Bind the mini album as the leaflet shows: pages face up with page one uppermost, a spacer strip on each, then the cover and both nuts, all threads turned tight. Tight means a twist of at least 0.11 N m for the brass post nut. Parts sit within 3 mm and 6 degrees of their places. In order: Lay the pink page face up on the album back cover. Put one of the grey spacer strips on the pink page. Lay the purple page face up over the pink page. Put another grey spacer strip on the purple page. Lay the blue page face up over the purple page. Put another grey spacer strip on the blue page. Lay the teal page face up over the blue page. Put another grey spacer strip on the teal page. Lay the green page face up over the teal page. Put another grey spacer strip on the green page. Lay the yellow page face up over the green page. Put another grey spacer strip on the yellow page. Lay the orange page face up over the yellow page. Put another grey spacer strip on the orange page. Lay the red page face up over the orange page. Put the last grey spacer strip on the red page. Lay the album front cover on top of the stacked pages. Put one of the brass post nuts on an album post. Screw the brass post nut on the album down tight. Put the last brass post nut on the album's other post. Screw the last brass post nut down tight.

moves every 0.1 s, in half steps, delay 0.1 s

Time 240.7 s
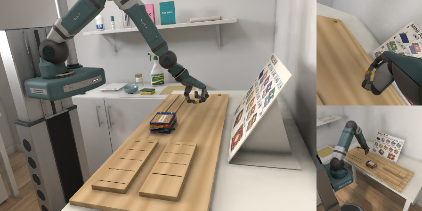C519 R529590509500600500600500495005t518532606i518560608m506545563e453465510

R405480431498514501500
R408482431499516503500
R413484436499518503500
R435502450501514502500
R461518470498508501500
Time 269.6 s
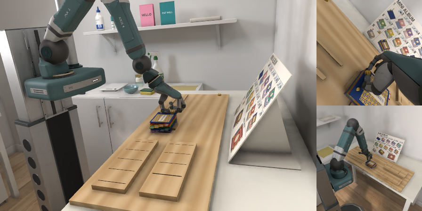C519 R503592491495600501598505479009t514530606i523564609m506545569e443457500

Rt495505500i503495499
Rt502508498i498492497
Rt507511497i494489496
Rt508508498i495491496
hold
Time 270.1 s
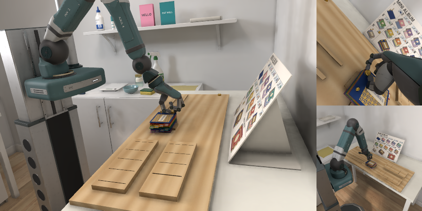C519 R503592491495600501598505479000t508536606i528558608m506545569e443457500

Rt508507496i495492495
Rt508507496i494492495
Rt509507495
Rt509508495i495491494
Rt509509494i496491494
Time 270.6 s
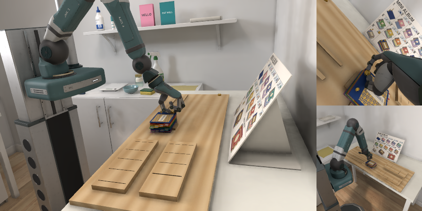C519 R503592491495600501598505479003t512534607i524559609m506545569e443457500

Rt508510494
Rt507510494
Rt503499499i498500499
Rt502498499i498503499
Rt501497500i498505500
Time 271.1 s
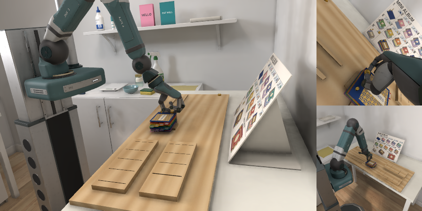C519 R503592491495600501598505479005t520532606i519561608m506545569e443457500

Rt499498500i500503500
Rt494499500i505501500
Rt489501500i510498500
Rt488503500i511496500
Rt492504500i506495500
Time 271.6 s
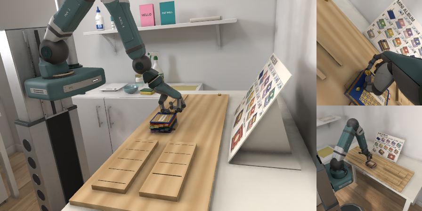C519 R503592491495600501598505479008t512531606i526563608m506545569e443457500

Rt499507499i499493498
Rt506510497i495490496
Rt508511497i494489496
Rt508507498i495492496
Rt508507497i494492495
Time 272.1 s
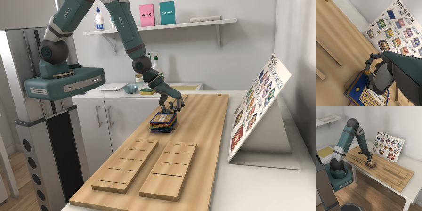C519 R503592491495600501598505479000t509537606i528557608m506545569e443457500

Rt509507496
Rt509507495
Rt509508495i495492494
Rt509509494
Rt509510494i496491494
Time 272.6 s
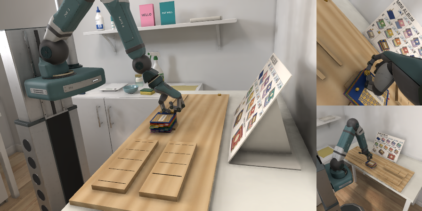C519 R503592491495600501598505479003t513534607i523560609m506545569e443457500

Ri498490495
Rt506510494
Rt502499499i498501500
Rt502497499i498504500
Ri499505500
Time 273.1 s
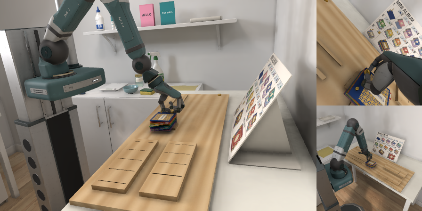C519 R503592491495600501598505479005t520532606i518561608m506545569e443457500

Rt496498500i503503500
Rt490500500i508500500
Rt487502500i511497499
Rt490503500i508495500
Rt497505500i503494499
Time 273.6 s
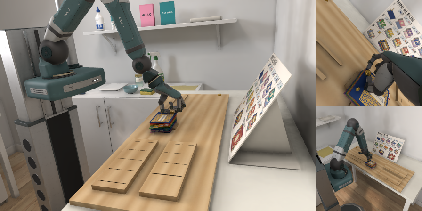C519 R503592491495600501598505479007t509531606i527563608m506545569e443457500

Rt504509498i497491497
Rt507511497i494489496
Rt508508498
hold
Rt508507496i494492495
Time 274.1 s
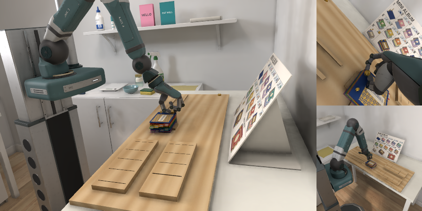C519 R503592491495600501598505479000t509536607i528557609m506545569e443457500

Rt508507495
Rt509508495i494492494
Rt509509494i494492494
Rt509509494
Rt507510494
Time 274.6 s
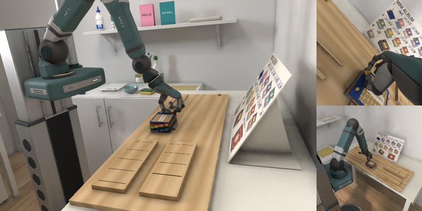C519 R503592491495600501598505479004t515534607i521560609m506545569e443457500

Rt506510494i500490495
Rt502499499i499500499
Rt502498499i499503500
Rt501497500i499505500
Rt498498500i501504500
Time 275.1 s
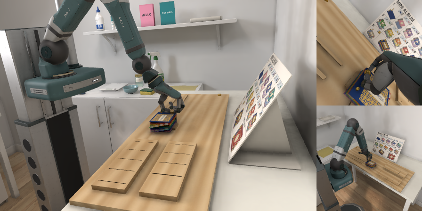C519 R503592491495600501598505479007t520531606i518562608m506545569e443457500

Rt493500500i506501500
Rt489502500i511498500
Rt488503500i510496500
Rt494504499i505495499
Rt501507499i499492498
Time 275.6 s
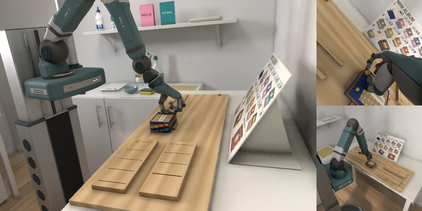C519 R503592491495600501598505479005t507533606i529561608m506545569e443457500

Rt506510497i494489496
Rt507510497i494490496
R500502500t508507498
Rt508507497i495492495
Rt509507496
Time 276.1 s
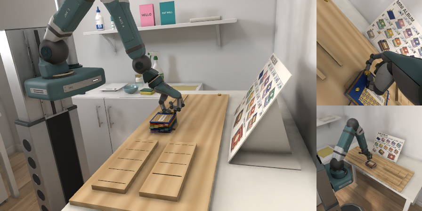C519 R503592491495600501598505479000t509536607i527557609m506545569e443457500

Rt509508495i494492494
Rt509509495
Rt508509494i495491494
Rt508510494
hold
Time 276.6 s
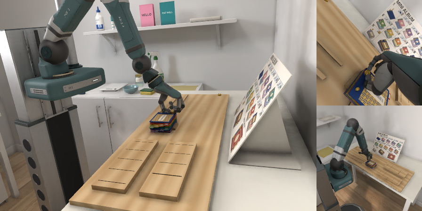C519 R503592491495600501598505479004t515533607i520560609m506545569e443457500

Rt506511494i501490495
Rt502499499i499502500
Rt502497499i499505500
Rt500497500
Rt495499500i504503500
